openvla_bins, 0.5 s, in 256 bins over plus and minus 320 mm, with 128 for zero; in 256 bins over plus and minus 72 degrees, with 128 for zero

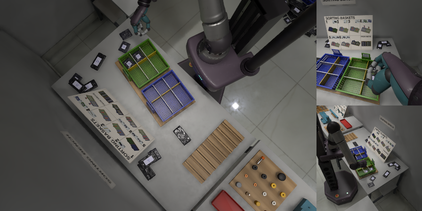R -69 -359 1062, 33 63 70, -87 50 -5, 0, tips 17 40 106, 19 50 107, 7 44 67, -10 40 59, -21 40 53. Base. Camera 1972, 0 -16 -99

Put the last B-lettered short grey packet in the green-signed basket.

101 116 126 163 133 175 14 127 120 130 127 137 131 128 128 130 128 128 130 128 128 130 128 128 128
